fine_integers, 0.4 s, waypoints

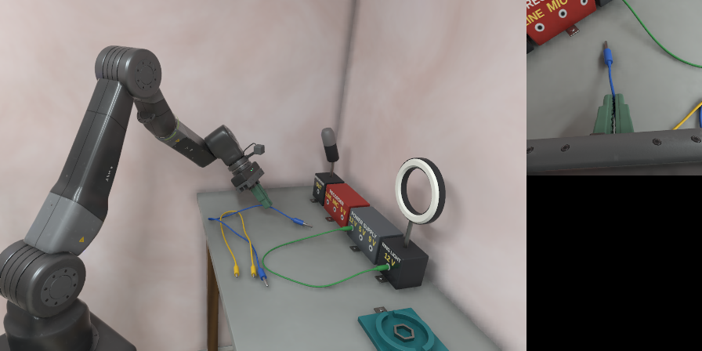R 646 -115 873, 17 -64 -75, -97 -26 1, 3. Base. Camera -183 -654 1373, 77 52 -39, 58 -81 6
64563,-11459,87260,20600,-15714,7723,264,0,0,0

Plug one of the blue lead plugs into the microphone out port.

64291,-10647,84393,20641,-15754,7744,0,-30,-35,1
